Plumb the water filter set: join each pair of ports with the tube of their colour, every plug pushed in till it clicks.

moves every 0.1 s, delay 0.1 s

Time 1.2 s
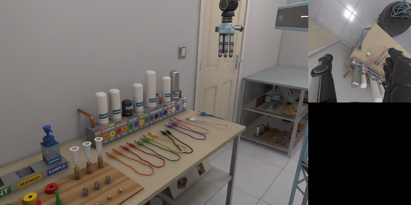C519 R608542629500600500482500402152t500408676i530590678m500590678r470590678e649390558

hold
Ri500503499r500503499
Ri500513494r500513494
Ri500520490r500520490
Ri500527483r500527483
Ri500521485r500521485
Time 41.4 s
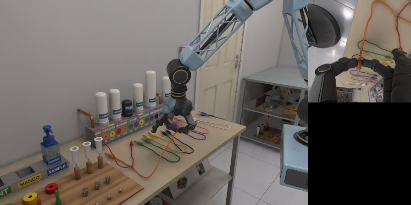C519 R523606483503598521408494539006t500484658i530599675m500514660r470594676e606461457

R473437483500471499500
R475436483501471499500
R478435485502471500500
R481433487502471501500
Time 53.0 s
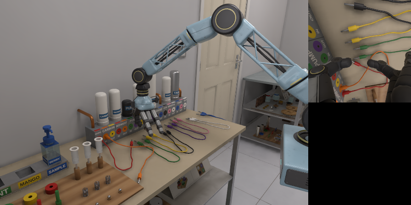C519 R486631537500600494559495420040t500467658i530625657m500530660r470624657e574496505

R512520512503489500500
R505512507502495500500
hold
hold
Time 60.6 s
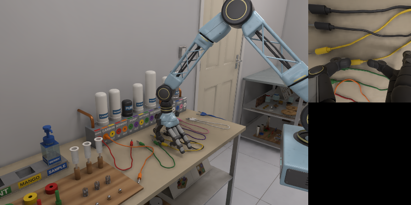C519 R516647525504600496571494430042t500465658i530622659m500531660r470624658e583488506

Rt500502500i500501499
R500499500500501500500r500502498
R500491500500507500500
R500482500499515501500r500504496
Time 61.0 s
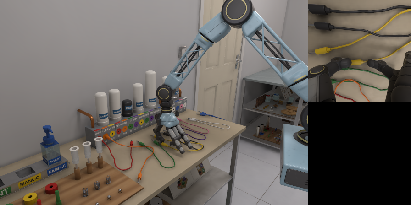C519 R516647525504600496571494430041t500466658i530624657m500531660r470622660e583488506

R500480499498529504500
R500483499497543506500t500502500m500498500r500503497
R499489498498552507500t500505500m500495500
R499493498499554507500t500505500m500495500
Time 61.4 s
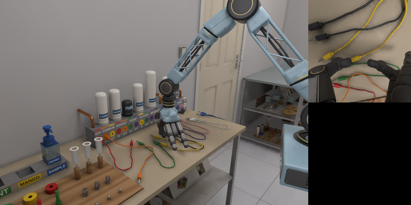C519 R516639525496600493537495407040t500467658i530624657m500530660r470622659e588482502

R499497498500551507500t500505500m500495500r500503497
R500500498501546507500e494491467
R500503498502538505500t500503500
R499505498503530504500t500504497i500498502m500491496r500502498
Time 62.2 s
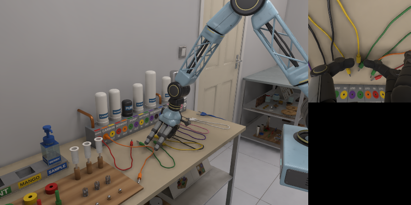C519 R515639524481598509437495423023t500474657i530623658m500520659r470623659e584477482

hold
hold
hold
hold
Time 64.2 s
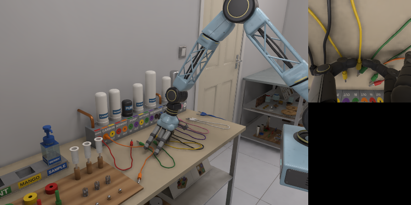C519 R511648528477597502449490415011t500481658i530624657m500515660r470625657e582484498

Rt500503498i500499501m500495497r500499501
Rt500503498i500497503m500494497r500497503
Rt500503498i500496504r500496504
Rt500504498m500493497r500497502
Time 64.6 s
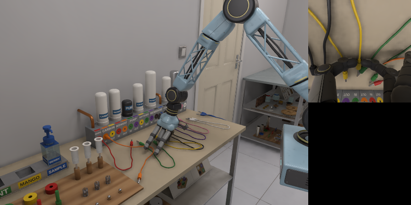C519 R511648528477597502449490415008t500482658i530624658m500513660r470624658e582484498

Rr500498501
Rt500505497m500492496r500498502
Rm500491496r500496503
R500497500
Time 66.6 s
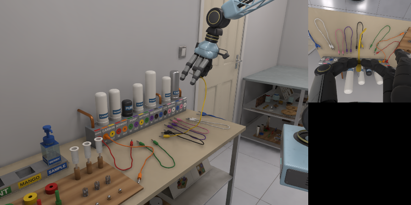C519 R555556533477597511435493424006t500483658i530604672m500512660r470597675e653451454

R508424495503504501500
R490433485502503501500
R473443474
R459458466
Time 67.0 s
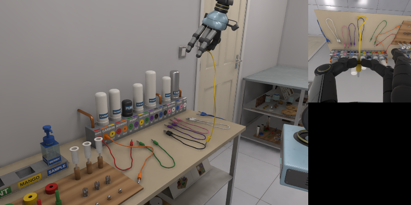C519 R558525531474595517431494428006t500483658i530598675m500512660r470595676e664452445

R452473462
R450489461
R450500460
R450510460
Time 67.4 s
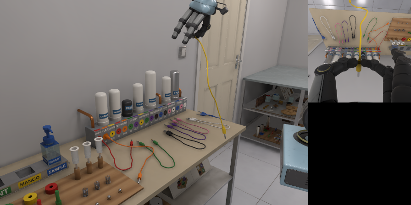C519 R540513515475595518430495428006t500483658i530598675m500512660r470595676e658452448

R451516461
R451523461
R452527462
R452532467
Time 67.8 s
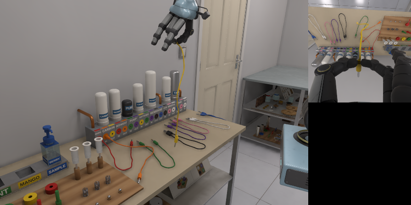C519 R519519499475595518430495428006t500483658i530598675m500512660r470595676e646452453

R452535476499499502500
R451536496497499503500
R452536517494499503500
R452539532492499503500
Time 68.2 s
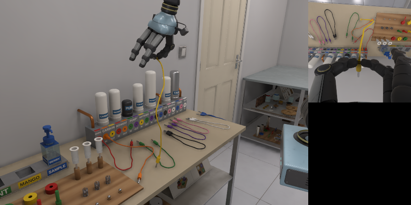C519 R498533489474595516431494428006t500483658i530598675m500512661r470595676e629454459

R454543538491499504500
R461551536489498506500
R469559532487497507500
R476566526485497507500i500499500
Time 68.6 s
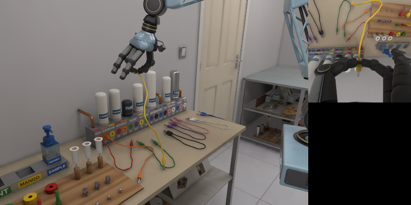C519 R479551501470595503432481429006t500483658i530598675m500512661r470595676e609461472

R480569521484497507500
R486570517484496508500i500499500
R492570514484496508500i500498501
R494570511483496508500e481535553
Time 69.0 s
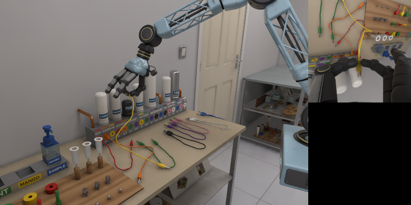C519 R470579509463591481438460432006t500483658i530596676m500512661r470595676e597472491

R493572511483495508500e473540544
R490571513485495507500e465545534
R488569516488496506500e460548526
R485562518490497505500e463551525
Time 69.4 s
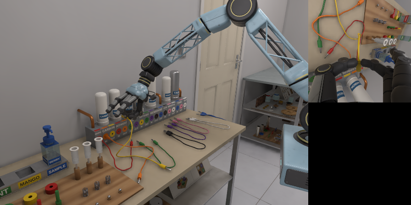C519 R466609513456580458448440440006t500483658i530595677m500512660r470595676e586488509

R482555520492498504500e471553529
R482546521494499503500e479550529
R484535519496499503500e485542523
R489522513498499502500
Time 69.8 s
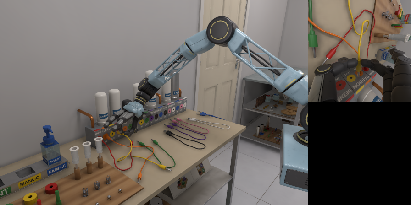C519 R458632520455572447453430446006t500483658i530595677m500512660r470595676e572510520

R495510507
hold
hold
hold
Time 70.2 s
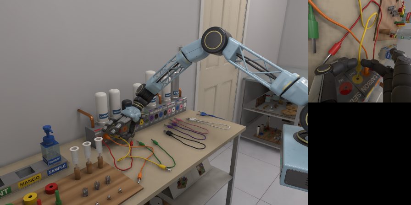C519 R455638524454570445455428447006t500483658i530595677m500512660r470595676e569518524

R500500500
R501499500500501500500
R502498500499503499500
R503497500498503499500
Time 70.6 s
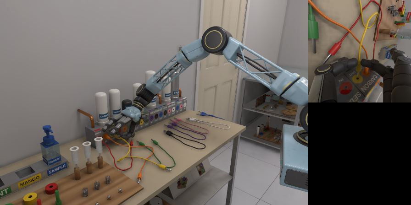C519 R455638524454570445454428447006t500483658i530595677m500512660r470595676e570518524

R500498501498502499500
R497500502
R495502502
R495502502
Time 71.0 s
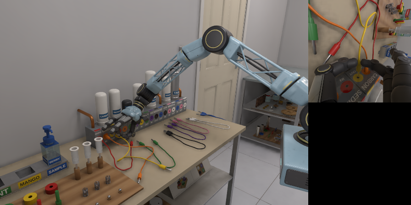C519 R455637524453569445452428450006t500483658i530595677m500512660r470595676e570517524

R495500504
R495499506
R495499507t500508496m500489494
R494499508501501501500
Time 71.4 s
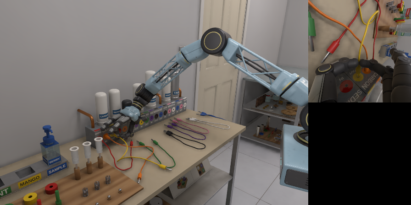C519 R453638525453569445452428450001t500485657i530595677m500509659r470595676e569519524

R494499508502501501500
R496499505t500507496m500488493
R497498505501501501500
hold
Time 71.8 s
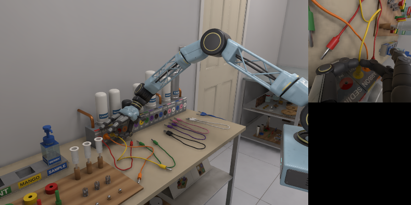C519 R452637526452570446452428450001t500485657i530595677m500510660r470595676e568520524

hold
hold
R498500503t500509494i500502499m500485490r500502499
R499501502t500511493i500505497m500482488r500505497
R498500503t500513492i500508496m500480487r500508496
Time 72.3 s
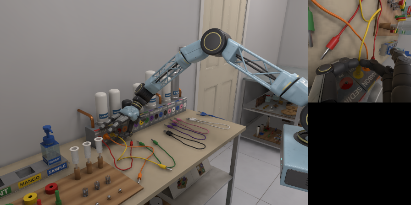C519 R452638526452569447452428450001t500485658i530595677m500509660r470595676e569520524

R496500504i500508496m500479487r500508496
R494499506i500506497m500479486
R492499509
R491499512t500515491m500478484
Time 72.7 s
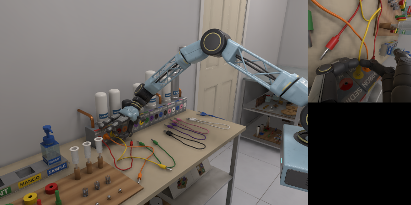C519 R452638526452569446452428450000t500486658i530604672m500509660r470604672e568520524

R489499514
R488499515t500516490m500476483
R488498515
R490498512t500517490i500499500m500475482
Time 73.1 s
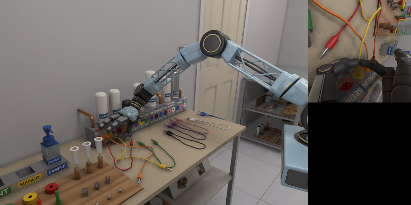C519 R451638526452569446452428450000t500486658i530605671m500509660r470604672e568522525

R494498508
Rt500518489i500499501m500473480r500499501
R499499503t500518488i500499501m500472479r500498501
hold
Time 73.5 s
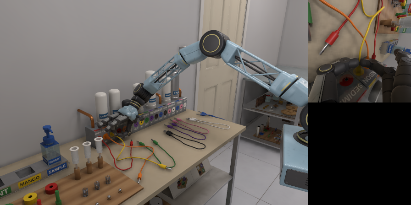C519 R450638528451569447452428450000t500487658i530604672m500509661r470604672e568522525

Rt500519487i500498501m500470478
R499499502
R500499501t500520486i500498501m500469476r500498501
R501499499500500500500r500499501
Rt500511491i500505497m500480484r500505497
R501500500t500495498i500516490m500502495r500516490
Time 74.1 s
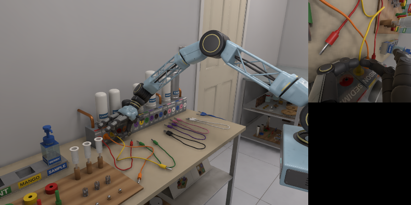C519 R450638528451569447452428450000t500487658i530601673m500509661r470601673e568522525

Rt500483500i500518488m500519499r500521485
Rt500480502i500515488m500522500
Ri500510492m500519502r500509492
R501497499t500492501m500508501
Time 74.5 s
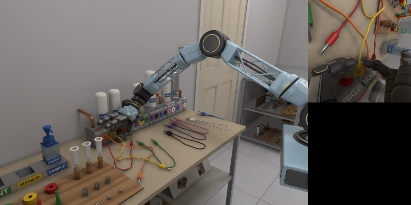C519 R450638528452569447452428450025t500474658i530619662m500523659r470621660e568522525

R503487499m500502500
R508473498501500499500t500500499
R517458496505500495500m500499500e519462490
R524453494510498491500e524454485
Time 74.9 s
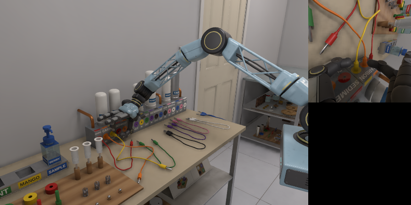C519 R452632528452570447452428450041t500467658i530624657m500531660r470624657e570517524

R524472493516492487500e507465472
R519499491521486484500
R514514490524478484500
R513512496525465489500
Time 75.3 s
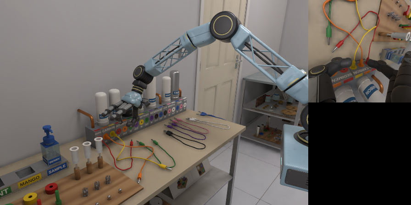C519 R461622525469586460448449432039t500467658i530624657m500530660r470625656e573503513

R511508503524455495500
R509508505521452499500
R508508504517456501500
R506509503513466502500
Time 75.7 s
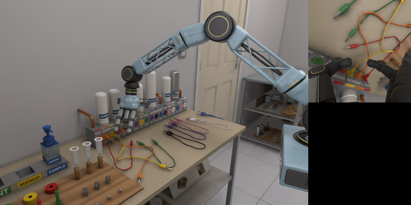C519 R467626526493598481495481402039t500467658i530624658m500530660r470625656e566503503

R504510503509477502500
R502506501504489502500
R501502500501497501500
hold
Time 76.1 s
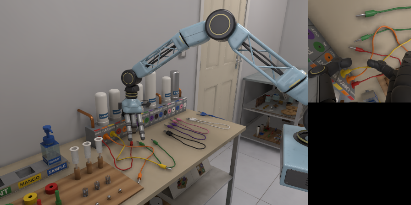C519 R469630527495600493531495405039t500467658i530624658m500530660r470625656e567501501

hold
R500507500500499499500
R501514500
R501524499500499500500
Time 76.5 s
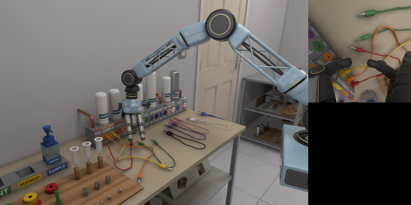C519 R469631527495600493532495405039t500467658i530624658m500530660r470625656e566502501

R501529499e490512501
R500530500500499500500
R500525500t500502500m500498500
R500516500t500505500m500495500
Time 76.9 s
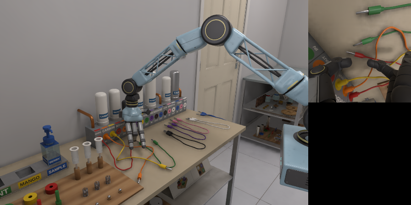C519 R469642527496600493533494406039t500467658i530624658m500530660r470625656e562507502

R501509500t500505500
Rt500504500m500495500
Rt500503500m500495500
Rt500502500m500495500
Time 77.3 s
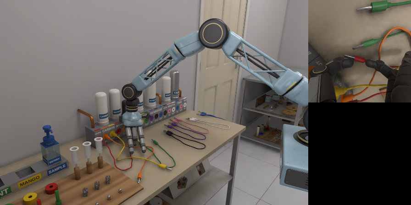C519 R469647527496600493534495406030t500472658i530624658m500525660r470625656e561509503

Rt500503500m500495500
Rt500503500m500495500
Rt500503500m500500501
R500501500t500500499m500497498r500499501
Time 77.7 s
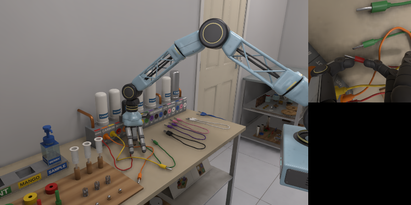C519 R469646527495600493534495406022t500475658i530624658m500520660r470625656e561509503

Rt500503498i500497502m500493496r500497503
Rt500505497i500493506m500488494r500494505
Rt500506497i500491508r500492506
Rt500507497i500493506m500487494r500492506
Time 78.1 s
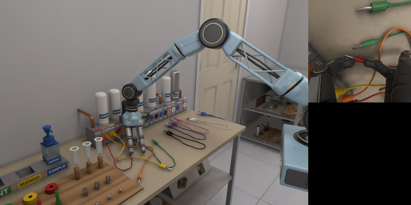C519 R469647527495600493534495406022t500475657i530617664m500520660r470620660e561509503

Ri500494504r500492506
Ri500495503r500492505
Ri500497502r500492505
Rr500492505
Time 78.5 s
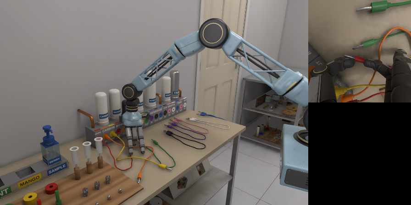C519 R469647527495600493534495406022t500475658i530606672m500520660r470610667e561509503

Ri500503498r500493504
R500498500r500493504
R501482500r500493504
R502463498
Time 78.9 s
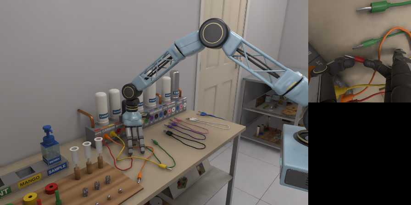C519 R469646527496600493534495406022t500474658i530605672m500520660r470601672e561509503

R506448495500501500500r500494503
R512449494500504500500
R523468498501513500500
R533491503501522500500
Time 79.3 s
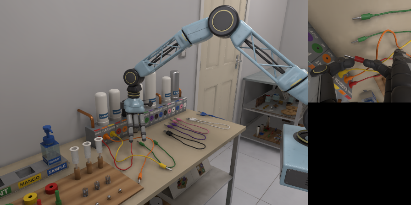C519 R473626525494600493529495404022t500474658i530605672m500520660r470595676e568498500

R539507504501526500500
R543511502501527499500t500507497m500490496e514479482
R546508498501528499500t500505499m500496500
R545505497502527499500t500497503i500520485m500505506r500530481
